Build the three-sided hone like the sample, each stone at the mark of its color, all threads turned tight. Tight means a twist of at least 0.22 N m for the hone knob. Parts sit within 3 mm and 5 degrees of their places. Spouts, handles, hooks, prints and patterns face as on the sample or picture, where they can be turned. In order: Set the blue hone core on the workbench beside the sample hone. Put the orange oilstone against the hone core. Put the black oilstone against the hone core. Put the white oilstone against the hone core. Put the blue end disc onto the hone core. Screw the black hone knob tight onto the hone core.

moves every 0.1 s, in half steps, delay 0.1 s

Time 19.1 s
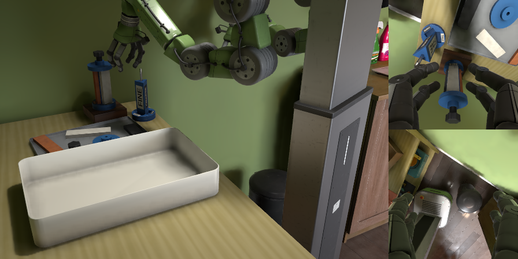C525 R535611652487599496548510587126t518426647i518574647m482574647r482426647e585578596 L437591569476595520436499424046t518531646i518469646m482470646r482531647e504577523

L429538413501502516500
L430544415501504513500
L432548418502504509500
L434552418501504504500
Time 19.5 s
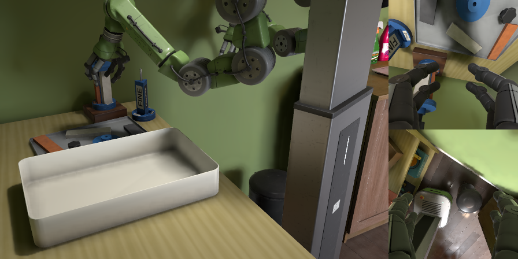C525 R535611652487599496548510587126t518426647i518574647m482574647r482426647e585578596 L421599551465591522434492425046t518531646i518469646m482470646r482531647e502587516

L435558421502504500500
L437562423502504498500
L436564425503506497500
L436566425503506495500
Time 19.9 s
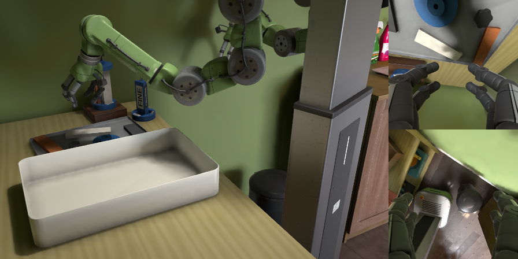C525 R535611652487599496548510587126t518426647i518574647m482574647r482426647e585578596 L407611534465590525432493427046t518531646i518469646m482470646r482531647e496591510

L440564428503506495500
L447558433503504495500
L458546448503504497500
L471532465502502498500
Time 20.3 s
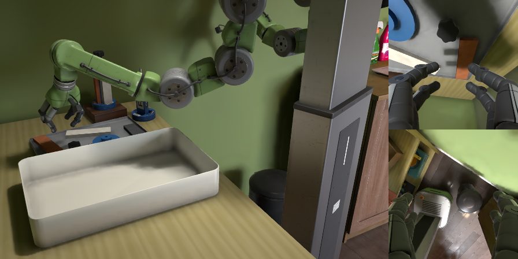C525 R535611652487599496548509587126t518426647i518574647m482574647r482426647e585578596 L394625519470591529428499430046t518531646i518469646m482470646r482531647e486590504

L486518481500502498500
L495506493
hold
hold
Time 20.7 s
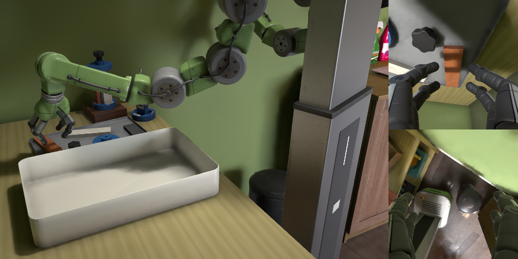C525 R535611652487599497548509587126t518426647i518574647m482574647r482426647e585578596 L389630514473591530427501431046t518531646i518469646m482470646r482531647e482588501

hold
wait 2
L504496501
hold
hold
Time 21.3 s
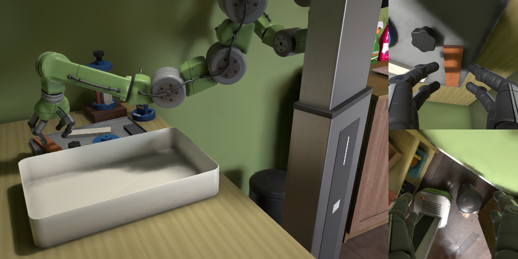C525 R535611652487599497548509587126t518426647i518574647m482574647r482426647e585578596 L389630514472591530427501431046t518531646i518469646m482470646r482531647e482588502

hold
L499514506
L494530509
L494540511
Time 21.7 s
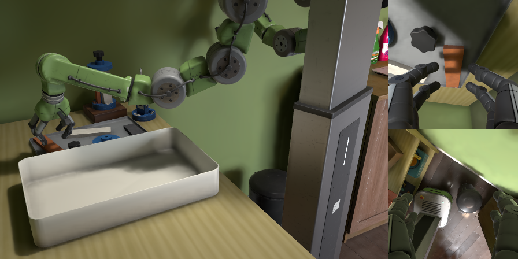C525 R535611652487599497548509587126t518426647i518574647m482574647r482426647e585578596 L389632515473591530427501432046t518531646i518469646m482470646r482531647e482589502

L494540509500500502500
L497536503
L502528500
L504514499
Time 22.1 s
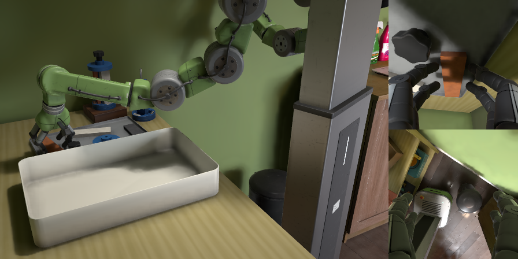C525 R535611652487599496548509587126t518426647i518574647m482574647r482426647e585578596 L387640516472591530427500432046t518531646i518469646m482470646r482531647e482591503

hold
hold
Lt500498500i500502500m500502500r500497500
Lt500495500i500504500m500505500r500495500
hold
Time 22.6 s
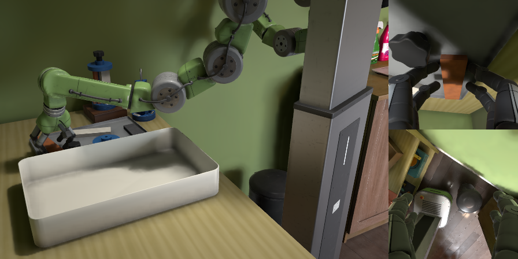C525 R535611652487599496548509587126t518426647i518574647m482574647r482426647e585578596 L388641516472591530427500431045t518530646i518469646m482470646r482530647e482592502

Lt500495500m500504500r500495500
Lt500495500i500504500m500504500r500495500
Lm500504500
Lt500498500i500502500m500502500
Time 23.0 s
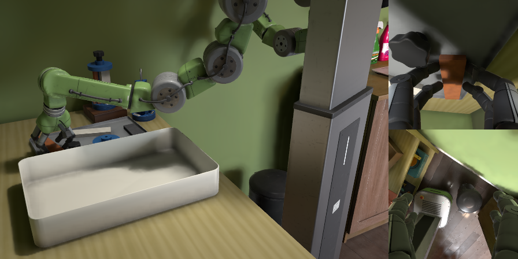C525 R535611652487599497548509587126t518426647i518574647m482574647r482426647e585578596 L388641516472591530427500431038t518525647i518471646m482476646r482524646e482592502

Lt500494498i500510498m500508498r500492498
Lt500489496i500517495m500514495r500486495
Lt500488495i500519494m500516494r500484494
Lt500486496i500521495m500513496r500487496
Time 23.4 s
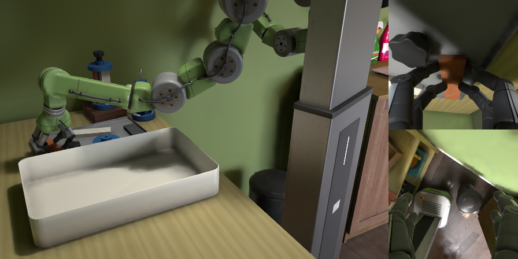C525 R535611652487599496548509587126t518426647i518574647m482574647r482426647e585578596 L388641516472591530427500431035t518524646i518473646m482486644r482514644e482592503

Li500520495m500507498r500493498
Lm500503500
Lt500488496i500518495m500500501r500501500
Lt500491497i500514496m500496501r500504501
L502498500i500514497
L502486500t500487496i500519495m500502499r500498499
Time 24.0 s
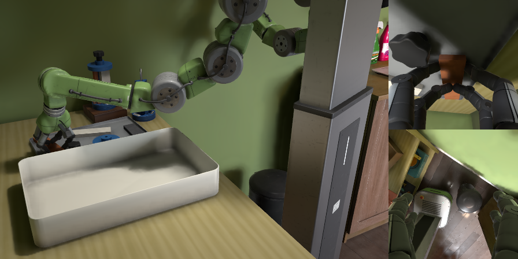C525 R535611652487599496548509587126t518426647i518574647m482574647r482426647e585578596 L388641516472591530427500431034t518523646i518473646m482492642r482508642e482592502

L500468502t500488497i500517496m500502500r500498500
L497452503t500492498i500512497m500497501r500503501
L497446505t500494499i500510498m500493503r500507503
L496446507t500492498i500512498m500495502r500505502
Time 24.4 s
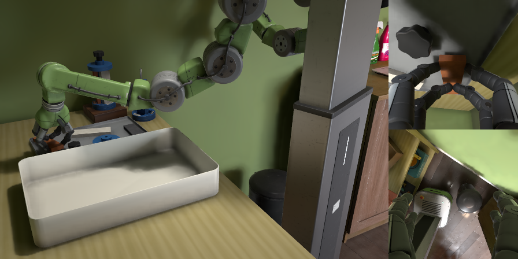C525 R535611652487599497548509587126t518426647i518574647m482574647r482426647e585578596 L387636516472591530427500431035t518524647i518473646m482492642r482508642e481591503

L494442511t500490497i500514496m500499500r500500501
L489438514t500489496i500516495m500504498r500496498
L483432521t500488496i500518495m500506498r500494498
L483428531t500486495i500519494m500506497r500494497
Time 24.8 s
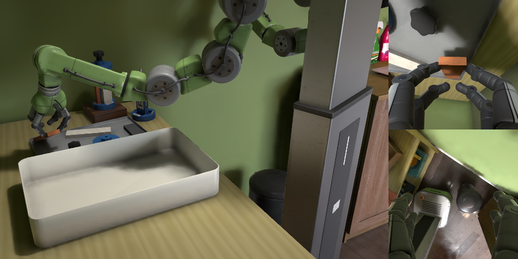C525 R535611652487599497548509587126t518426647i518574647m482574647r482426647e585578596 L385625519472591530427500431035t518524647i518473647m482488643r482511644e478587503

L489428541497500503500i500520494m500505498r500495498
L513434552494500507500
L538438559492500510500
L557442566489498512500
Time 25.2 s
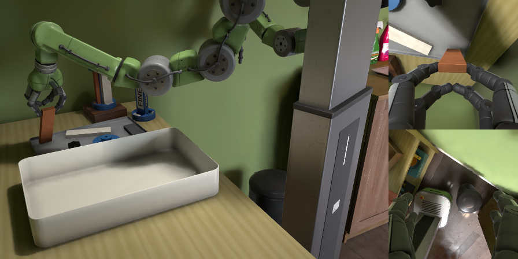C525 R535611652487599497548509587126t518426647i518574647m482574647r482426647e585578596 L383611527470591528427497431034t518524647i518473647m482493641r482507641e474581507

L566446565487498512500
L572448567486498509500
L577450570482498506500
L582450573480498506500
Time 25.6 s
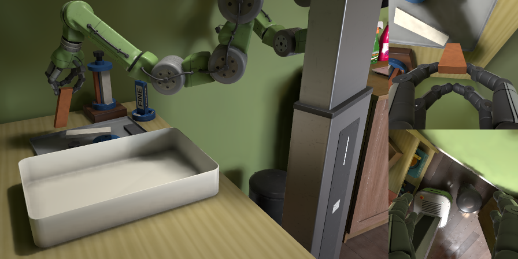C525 R535611652487599497548509587126t518426647i518574647m482574647r482426647e585578596 L396599540462590519429485431034t518524647i518473647m482493641r482507641e484583515

Re500498502 L586448576481498504500e532498552
L590448577481496504500e529488553
L587448580481498502500
L583448581482500498500
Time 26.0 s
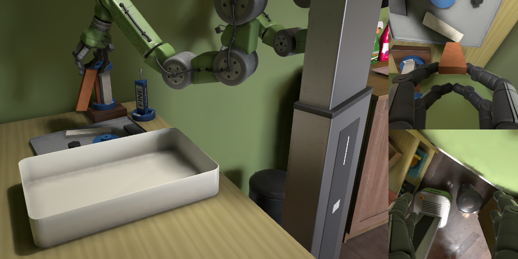C525 R535611652487599496548509587126t518426647i518574647m482574647r482426647e585577596 L413589556458590506432472432034t518524647i518473647m482493641r482507641e492582526

L578450584483502494500
L573450589486504491500
L568452592488508487500
L559454597491510484500
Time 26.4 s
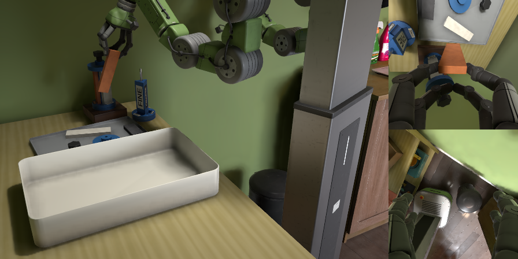C525 R535611652487599497548509587126t518426647i518574647m482574647r482426647e585577596 L429579574460592495430466437034t518524647i518473647m482493641r482507641e498568536

L552460599494512482500
L536478598500512482500
Re500502502 L521500593504512482500e480456553
L502528576508512483500e472488543
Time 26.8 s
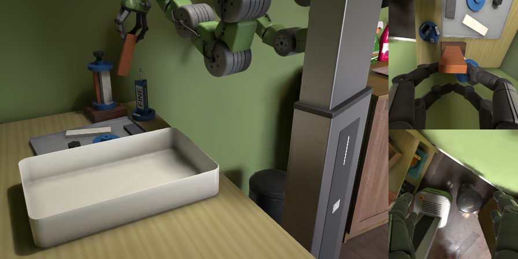C525 R535611652487599497548509587126t518426647i518574647m482574647r482426647e585577596 L440571595471595493422472444034t518524647i518473647m482493641r482507641e499550546

L489554559510512484500e469516530
L487576532508512481500e473530513
L494584511505512478500e478534499
L499588496503512478500
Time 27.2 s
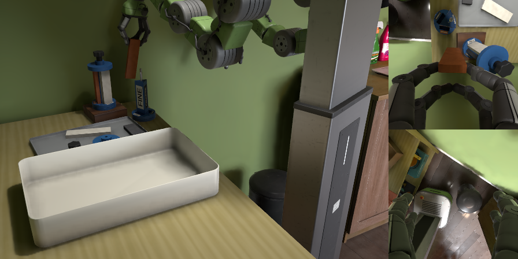C525 R535611652487599496548510587126t518426647i518574647m482574647r482426647e585578596 L439581609483599499415485450034t518524647i518473647m482493641r482507641e494549553

L503586488500512480500
L504568489501510486500
L504548491500506490500
L503522495501504494500
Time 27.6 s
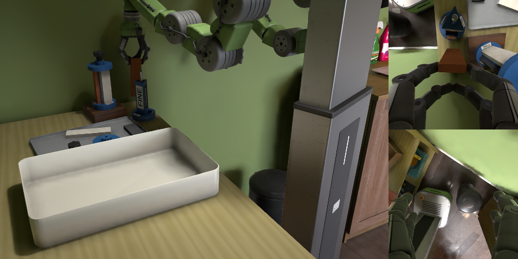C525 R535611652487599496548509587126t518426647i518574647m482574647r482426647e585578596 L440598608497600500410498457034t518524647i518473647m482493641r482507641e490558552

hold
L500498498500500500500
hold
hold
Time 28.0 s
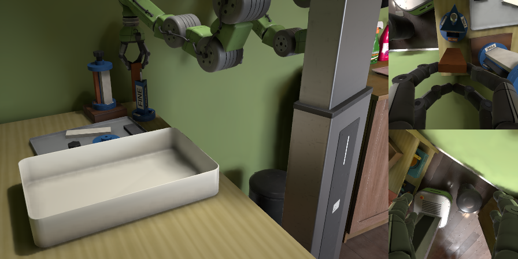C525 R535611652487599496548510587126t518426647i518574647m482574647r482426647e585578596 L440602608500600500409500459034t518524647i518473647m482493641r482507641e490559552

hold
hold
L501496496
L501498494
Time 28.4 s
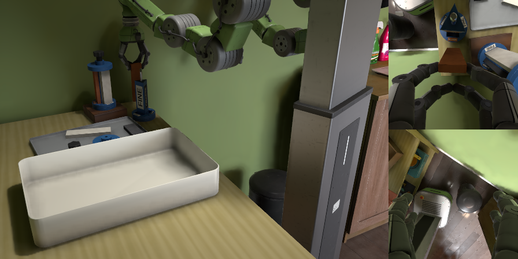C525 R535611652487599496548510587126t518426647i518574647m482574647r482426647e585578596 L440602608500600500409500459034t518524647i518473647m482493641r482507641e490559552

L501498494
hold
hold
hold
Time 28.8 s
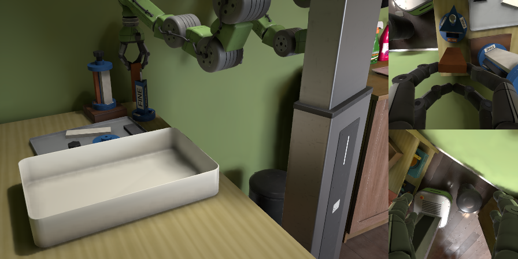C525 R535611652487599496548510587126t518426647i518574647m482574647r482426647e585578596 L440602607500600500409500459034t518524647i518473647m482493641r482507641e490559551

L512502490497502503500t500480493i500529489m500510496r500490495
L523506480495502505500t500476490i500535485m500515492r500485492
L528508473492504507500t500473489i500537484m500517491r500483491
L531510472490504508500i500537483m500517491r500483491
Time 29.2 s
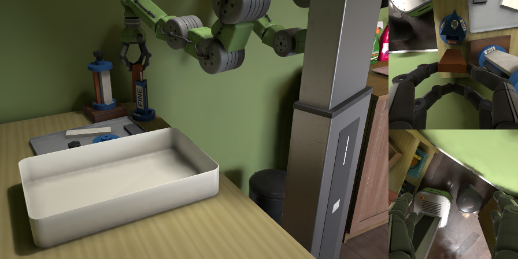C525 R535611652487599496548510587126t518426647i518574647m482574647r482426647e585578596 L442603605498600498409497459034t518523647i518473646m482494641r482505641e492561550

L528514475490504508500
L522514482491502504500
L515514489491500502500
L508514493494500501500
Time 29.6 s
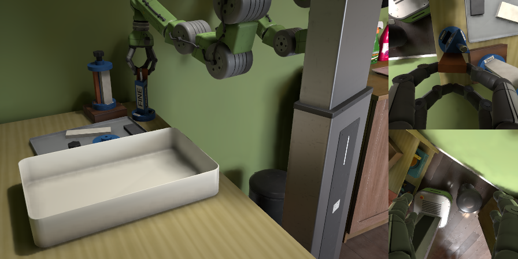C525 R535611652487599496548510587126t518426647i518574647m482574647r482426647e585578596 L447605601493599492408490462033t518523647i518473646m482495641r482505641e498563547

L507512497
L508508500498500500500
L503504497501500496500
L495504493502500492500
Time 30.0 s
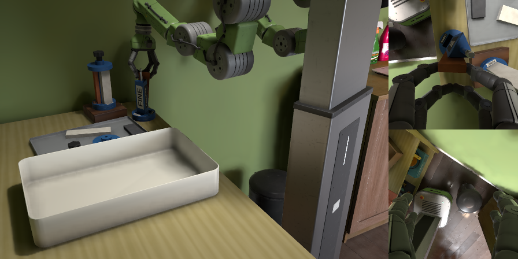C525 R535611652487599496548510587126t518426647i518574647m482574647r482426647e585578596 L449608600492599489408489462033t518523647i518473646m482495641r482505641e499565547

L488506491504500489500
L482506490507500487500
L484504490506500489500
L490502492504500493500
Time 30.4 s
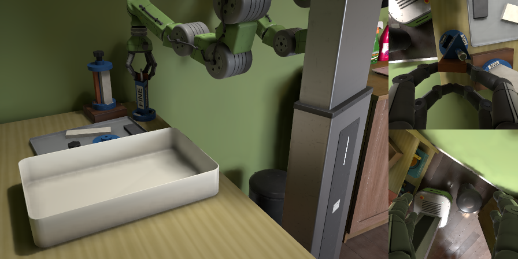C525 R535611652487599496548510587126t518426647i518574647m482574647r482426647e585578596 L447610599499600492407497462033t518523647i518473646m482495641r482505641e496565546

L495500495
L499498496500500498500
hold
hold
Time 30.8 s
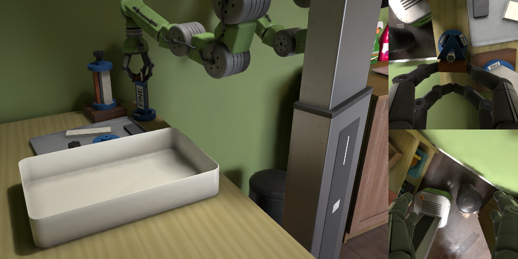C525 R535611652487599496548510587126t518426647i518574647m482574647r482426647e585578596 L445611598503600494407501462033t518523647i518473646m482495641r482505641e494564546

L502500498t500480492i500529489m500513493r500487493
Lt500493498i500511498m500504498r500495498
Lt500501500i500499500m500499500r500501500
Lt500501500i500499500m500499500r500501500
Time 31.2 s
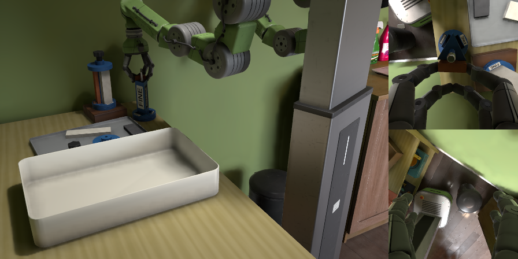C525 R535611652487599496548510587126t518426647i518574647m482574647r482426647e585578596 L445611598503600494407501462035t518524647i518473647m482494641r482505641e494565546

Lt500502500i500499500m500499500r500502500
Lt500502500i500499500m500498500r500502500
L500498498t500505499i500495499m500492501r500508501
Lt500508500i500491500m500482504r500519504
Lt500505500i500493500m500481504r500520504
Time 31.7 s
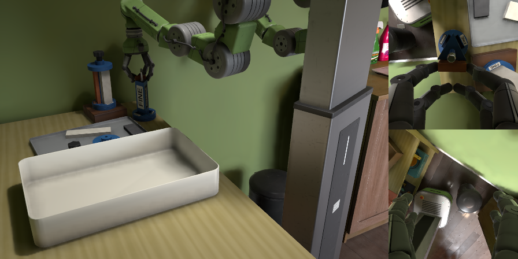C525 R535611652487599496548510587126t518426647i518574647m482574647r482426647e585578596 L445611598503600494407501462041t518527647i518470647m482491642r482509642e494565546

Li500498500m500484503r500516503
Li500502500m500491502r500509502
Li500504500m500495501
Li500504500
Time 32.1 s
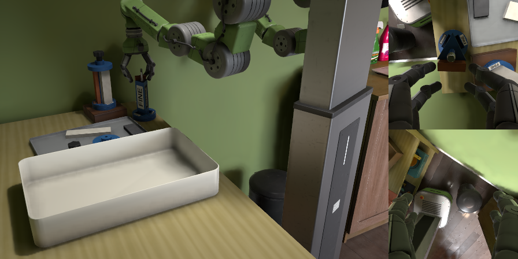C525 R535611652487599496548510587126t518426647i518574647m482574647r482426647e585578596 L445611598503600494407501462052t518532647i518464647m482471646r482529646e494564546

Lr500501500
Lm500499500r500501500
hold
R500498498e498498502 Le500496500
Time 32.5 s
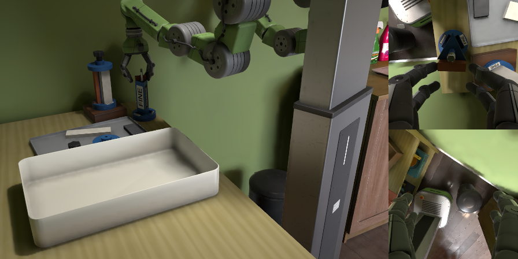C525 R535611652487599496548510587126t518426647i518574647m482574647r482426647e585578596 L445611598503600494407501462048t518532647i518468647m482469646r482531647e494564546

R500490498e498492502 L501490496e500490500
R500478498e498480502 L501478496e500478500
R502462498e498466502 L502464498e498466502
R502450498e498454502 L502450498e498456502
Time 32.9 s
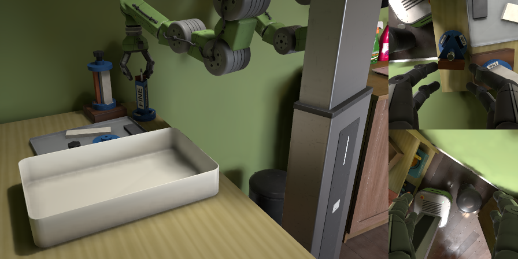C525 R535608652487599496548510587126t518426647i518574647m482574647r482426647e585576596 L445608598503600494407501462048t518532647i518468647m482469646r482531647e494562546

R502444498e497448503 L502444498e498450502
R500448498e498450502 L500446498e498450502
R500454498e498456502 L500454498e498454502
R500456498e498456502 L500456498e498456502
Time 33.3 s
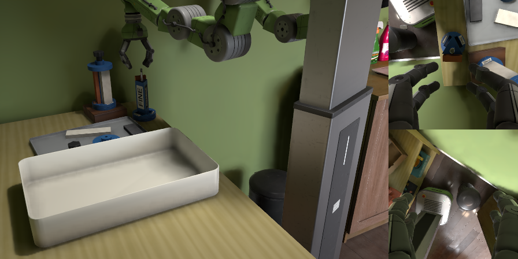C525 R535597652487599496548510587126t518426647i518574647m482574647r482426647e585565596 L445597598503600494407501462048t518532647i518468647m482469646r482531647e494552546

R500454498e500456502 L500456498e500456500
R502454498e500456502 L500454498e500456500
R503456497e500458502 L503456497e500458500
R503458497e498458502 L503456497e500458500
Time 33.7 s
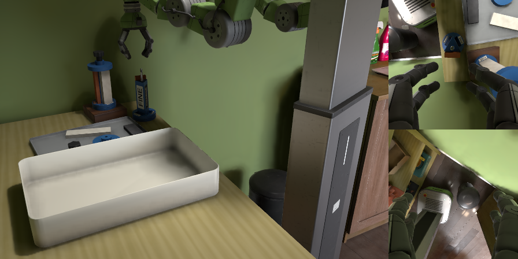C525 R535588652487599496548510587126t518426647i518574647m482574647r482426647e585556596 L445588598503600494407501462048t518532647i518468647m482469646r482531647e494542546

R500464498e498464502 L502464498e500462502
R500476498e500474502 L500476498e500472500
L500490498
Re500496502 Le500498500
